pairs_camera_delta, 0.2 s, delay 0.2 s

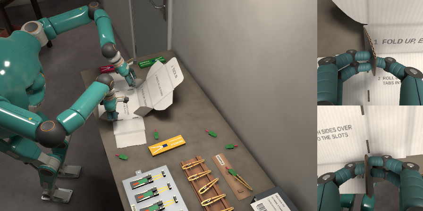R -210 52 1266, 2 62 78, 11 78 -62, 0, tips 0 -10 128, 12 5 131, -12 7 129. L -126 -119 1410, 44 58 68, 11 72 -69, 0, tips 0 12 131, 12 -8 130, -12 -4 131. Base. Camera 986, -1 -69 -72

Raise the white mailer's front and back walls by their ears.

R: position x=+8 y=+6 z=+9 rotation rx=-1.2 ry=-0.9 rz=+1.6 thumb thumb_x=+0 thumb_y=+11 thumb_z=-7 index index_x=+0 index_y=-12 index_z=-8 middle middle_x=+0 middle_y=-12 middle_z=-5 | L: position x=-9 y=+7 z=+0 rotation rx=+0.0 ry=+1.8 rz=-0.4 grip=+1 thumb thumb_x=+0 thumb_y=-14 thumb_z=-11 index index_x=+0 index_y=+14 index_z=-6 middle middle_x=+0 middle_y=+10 middle_z=-6 | base forward=+0 left=+0 turn_left=+0.0
